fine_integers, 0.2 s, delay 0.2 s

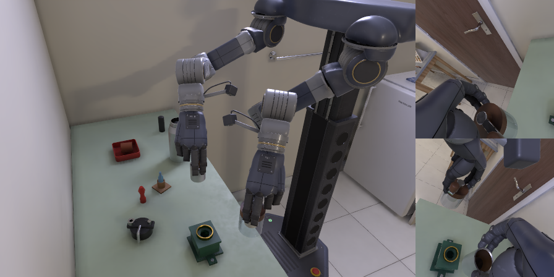R 541 161 1107, 0 -1 -100, 40 92 -1, 33, tips 15 22 124, 24 70 125, 6 71 125, -10 43 56, -22 42 51. L 484 333 1083, 0 0 -100, -69 -72 0, 48, tips 15 -15 124, 24 -79 125, 6 -77 126, -10 -43 56, -22 -42 51. Base. Camera 796 709 1575, -38 -75 -54, -89 45 1
54055,16051,110665,6444,30741,-86,3288,1508,2216,12417,2372,6955,12527,583,7054,12532,-998,4270,5605,-2157,4164,5090,48400,33318,108271,29150,-11701,48,4806,1476,-1504,12416,2376,-7874,12514,613,-7747,12556,-998,-4276,5554,-2198,-4177,5088,0,0,0

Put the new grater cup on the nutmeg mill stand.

54684,19873,101703,6455,30711,24,1845,1613,3838,12055,2254,6030,12340,612,6209,12200,-1046,4223,5659,-2117,4163,5090,48391,33287,108280,29143,-11706,45,3314,1677,-4496,11721,2175,-6275,12215,624,-6427,12226,-1015,-4259,5565,-2160,-4176,5090,-7,-18,2
